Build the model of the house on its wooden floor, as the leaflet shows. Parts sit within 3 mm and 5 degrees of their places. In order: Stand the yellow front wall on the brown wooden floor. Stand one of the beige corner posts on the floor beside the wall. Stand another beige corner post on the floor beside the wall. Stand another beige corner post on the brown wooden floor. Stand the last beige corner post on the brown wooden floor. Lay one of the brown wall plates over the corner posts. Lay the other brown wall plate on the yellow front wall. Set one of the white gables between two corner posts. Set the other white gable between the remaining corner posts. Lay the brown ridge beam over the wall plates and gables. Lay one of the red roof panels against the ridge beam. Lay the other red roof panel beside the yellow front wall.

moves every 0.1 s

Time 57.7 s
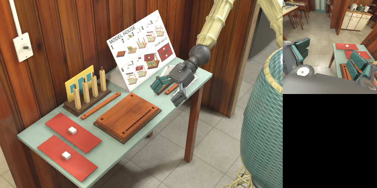C541 R527740521435546439437512577112e624657644

hold
B500500506
B500500521
R499500499 B500500538
R498501498 B500500549
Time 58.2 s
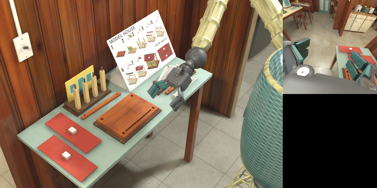C541 R525740514439545435432512573112e614657643

B500500550
B500500540
R501499500 B500500522
hold
R501499501
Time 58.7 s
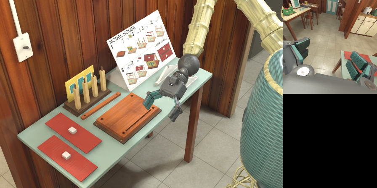C541 R521740499447546429424512564112e594657637

hold
hold
hold
hold
hold
